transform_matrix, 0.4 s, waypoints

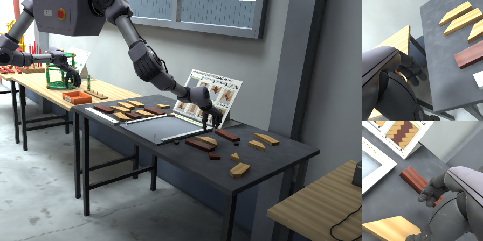R 363 -576 79, 8 -1 -100, 97 -22 8, 57, tips 15 11 124, 24 82 125, 5 83 125, -11 40 66, -27 38 59. L 289 327 144, 0 0 -100, -100 0 0, 60, tips 15 -9 124, 24 -84 125, 5 -84 125, -14 -85 122, -36 -85 110. Base. Camera -1081 -1255 613, 82 48 -30, 53 -85 7
right matrix: 0.218 0.973 0.077 0.363 0.976 -0.218 -0.014 -0.576 0.003 0.078 -0.997 0.079; gripper: 0.057; thumb: 0.015 0.011 0.124; index: 0.024 0.082 0.125; middle: 0.005 0.083 0.125; ring: -0.011 0.040 0.066; little: -0.027 0.038 0.059
left matrix: 0.000 -1.000 0.000 0.289 -1.000 0.000 -0.002 0.327 0.002 0.000 -1.000 0.144; gripper: 0.060; thumb: 0.015 -0.009 0.124; index: 0.024 -0.084 0.125; middle: 0.005 -0.084 0.125; ring: -0.014 -0.085 0.122; little: -0.036 -0.085 0.110
base: 0.000 0.000 0.000

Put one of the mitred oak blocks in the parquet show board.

right matrix: 0.244 0.967 0.068 0.358 0.970 -0.243 -0.020 -0.585 -0.002 0.071 -0.997 0.077; ring: -0.012 0.041 0.066
left matrix: 0.000 -1.000 0.000 0.290 -1.000 0.000 0.000 0.328 0.000 0.000 -1.000 0.144; thumb: 0.015 -0.010 0.124; little: -0.036 -0.084 0.109
